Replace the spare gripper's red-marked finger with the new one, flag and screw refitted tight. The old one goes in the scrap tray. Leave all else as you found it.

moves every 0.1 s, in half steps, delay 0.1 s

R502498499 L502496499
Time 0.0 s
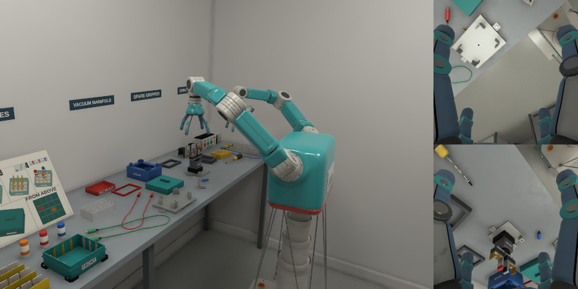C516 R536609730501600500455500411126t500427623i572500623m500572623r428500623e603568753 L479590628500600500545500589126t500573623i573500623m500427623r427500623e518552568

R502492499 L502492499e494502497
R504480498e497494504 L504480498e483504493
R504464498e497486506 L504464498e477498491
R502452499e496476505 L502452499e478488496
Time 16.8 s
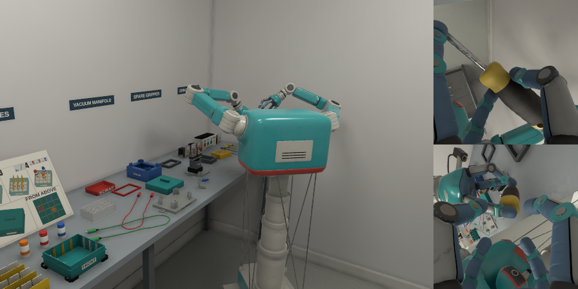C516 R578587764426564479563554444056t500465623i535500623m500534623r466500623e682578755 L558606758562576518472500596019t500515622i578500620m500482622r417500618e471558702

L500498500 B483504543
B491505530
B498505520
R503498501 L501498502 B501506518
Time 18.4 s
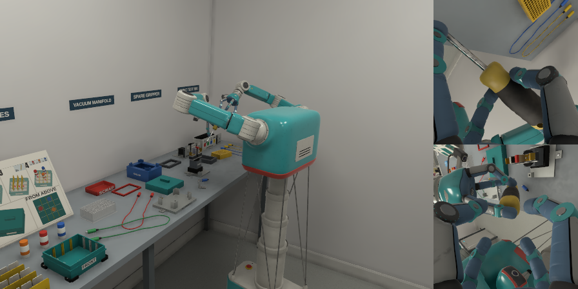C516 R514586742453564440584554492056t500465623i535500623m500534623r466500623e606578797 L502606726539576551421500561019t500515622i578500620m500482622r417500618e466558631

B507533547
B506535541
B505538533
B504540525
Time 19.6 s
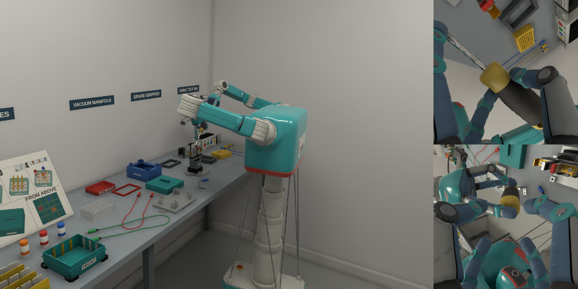C516 R491587727470564430583554514056t500465623i535500623m500534623r466500623e563578803 L484606708525576560408500539019t500515622i578500620m500482622r417500618e475558604

hold
hold
hold
hold
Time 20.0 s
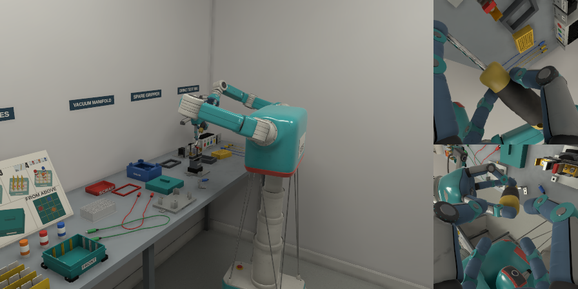C516 R491586726471564429583554515056t500465623i535500623m500534623r466500623e561578803 L483606707524576560407500538019t500515622i578500620m500482622r417500618e476558603

R499502494502500499500 B500500500
R498508488505500497500
R498518470509498495500
R491526478511500494500 L505496506500502500500
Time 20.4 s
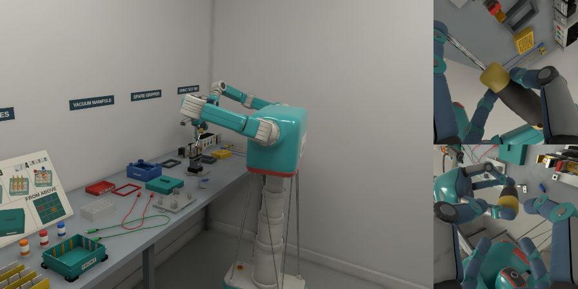C516 R491588722473567431583553518056t500465623i535500623m500534623r466500623e558577801 L484606704523576560407500536019t500515622i578500620m500482622r417500618e478558600

R487536480507500496500 L500500513
R491534466 L504496503
R492530459 L504494491
R490528464 L500496491
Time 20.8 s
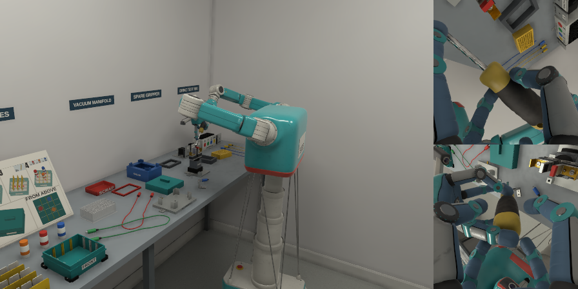C516 R488596718474570434585550519056t500465623i535500623m500534623r466500623e555578799 L484606708525576560408500538019t500515622i578500620m500482622r417500618e476558604

R488520477500498500500 L498498496500498500500
R494512485
R500502491500500500500
hold
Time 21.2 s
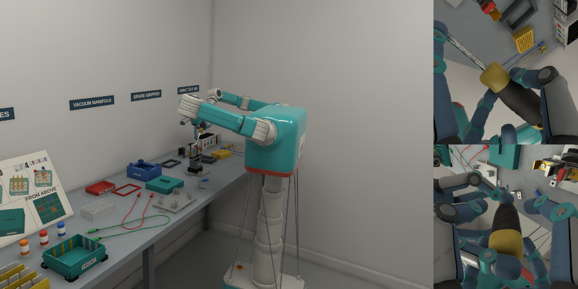C516 R486600713474570434585550520056t500465623i535500623m500534623r466500623e551580796 L483606707524576560407500538019t500515622i578500620m500482622r417500618e476558603

R503498501
hold
Rt500504500i496500500m500496500r504500500
Rt500505500i495500500m500495500r505500500
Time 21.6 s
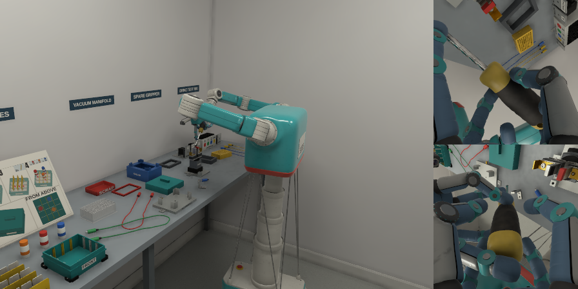C516 R486601713474570434585550520056t500465623i535500623m500534623r466500623e551581796 L483606707524576560407500537019t500515622i578500620m500482622r417500618e476558603

R502496499t500505500 Lt500477485m500536472
Rt500505500i495500500m500495500r505500500 L501498497
Rt500505500i495500500m500495500r505500500
Rt500505500i495500500m500495500r505500500
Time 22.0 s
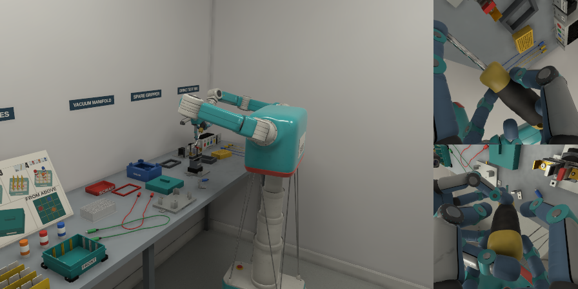C516 R486600713474570434585550520043t500472623i529500623m500528623r472500623e551581796 L483606707524576560407500537019t500515622i578500620m500482622r417500618e476558603

Rt500505500i495500500m500495500r505500500
Rt500505500i495500500m500495500r505500500
Rt500505500i495500500m500495500r505500500
Ri495500500m500495500r505500500
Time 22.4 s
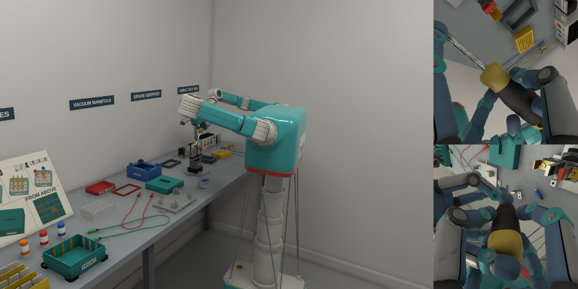C516 R486600713474570434585550520032t500478623i523500623m500523623r477500623e551581796 L483606707524576560407500538019t500515622i578500620m500482622r417500618e476558603

Rt500501500i499500500m500499500r501500500
Rt500514493i481500491m500482491r518500491
Rt500526484i466500477m500466477r533500477
Rt500533476i458500464m500458464r541500464
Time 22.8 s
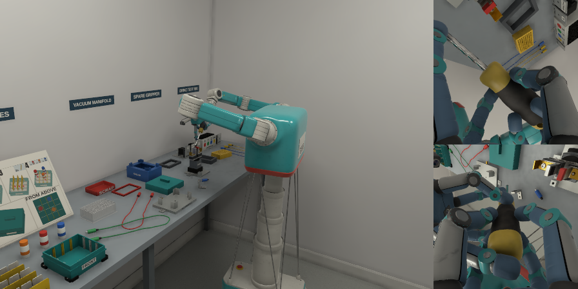C516 R486600713474570434585550520028t500479623i521500623m500521623r480500623e551580796 L483606707524576560407500538019t500515622i578500620m500482622r417500618e476558603

Rt500531478i459500466m500459466r540500467
Ri460500467m500460467
Rr539500468
hold
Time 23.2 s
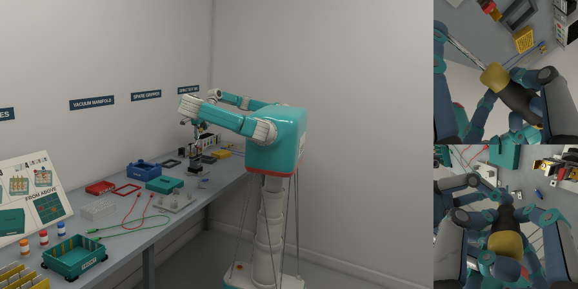C516 R486600713474570434585549519026t500480622i520500622m500520622r481500622e551581796 L483606707524576560407499537020t500515622i578500620m500482622r417500618e476558603

hold
Lt500487493i499500501m500521488r502500501
Lt500501500i501500500m500501500r500500501
L503498501t500502500i499500500m500499500r501500500
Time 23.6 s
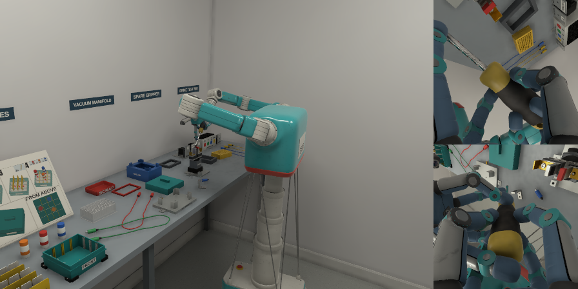C516 R486601713474570434585549519026t500480622i520500622m500520622r481500622e551581796 L483606707524576560407499537020t500515622i578500620m500481623r417500617e476558603

Lt500502500i500500499m500498500r501500501
Lt500503499i499500500m500497499r501500500
Lt500509500i505500497m500493499r497500498
Lt500517501i511500494m500484500r495500497
